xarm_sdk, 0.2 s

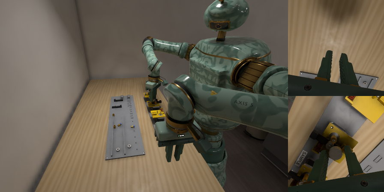R 378 -111 82, 0 0 -100, 67 74 0, 32. L 430 365 147, 0 0 -100, 100 0 0, 16. Base. Camera 567 620 495, -16 -87 -47, -99 17 1
right.set_servo_cartesian([377.7, -111.2, 82.2, -180.0, 0.1, 137.7])
right.set_gripper_position(250)
left.set_servo_cartesian([429.9, 365.3, 146.6, -179.9, -0.1, 89.9])
left.set_gripper_position(123)
base.move(0.0, 0.0, 0.0)

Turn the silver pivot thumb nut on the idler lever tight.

right.set_servo_cartesian([377.8, -111.2, 82.1, -180.0, 0.1, 166.8])
left.set_servo_cartesian([430.1, 365.4, 146.5, -180.0, 0.0, 89.9])
base.move(-0.1, 0.0, 0.0)
